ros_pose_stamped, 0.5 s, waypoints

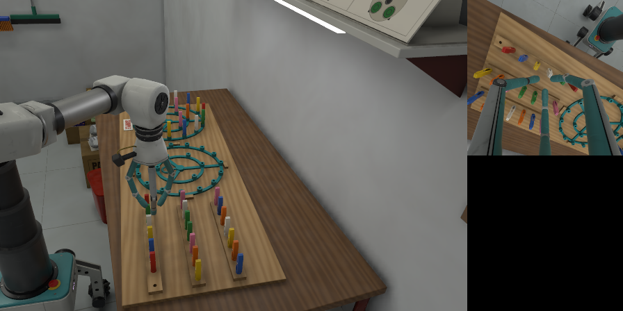R 459 -349 125, -1 -1 -100, -1 100 -1, 27, tips 0 -20 200, 18 10 199, -18 10 200. Base. Camera 436 -1111 769, 24 81 -54, 97 -24 7
pose: {position: {x: 0.4590, y: -0.3489, z: 0.1249}, orientation: {x: 0.005, y: -1.000, z: 0.003, w: 0.003}}
gripper: {position: 0.0274}
thumb: {thumb_x: 0.0000, thumb_y: -0.0202, thumb_z: 0.1997}
index: {index_x: 0.0175, index_y: 0.0095, index_z: 0.1989}
middle: {middle_x: -0.0176, middle_y: 0.0098, middle_z: 0.1995}
base: {forward: 0.0000, left: 0.0000, turn_left: 0.000}

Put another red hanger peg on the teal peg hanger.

pose: {position: {x: 0.4493, y: -0.4723, z: 0.1104}, orientation: {x: 0.005, y: -1.000, z: 0.003, w: 0.000}}
gripper: {position: 0.0272}
thumb: {thumb_x: 0.0000, thumb_y: -0.0203, thumb_z: 0.1996}
index: {index_x: 0.0179, index_y: 0.0098, index_z: 0.1989}
middle: {middle_x: -0.0174, middle_y: 0.0099, middle_z: 0.1997}
base: {forward: 0.0002, left: -0.0001, turn_left: 0.000}
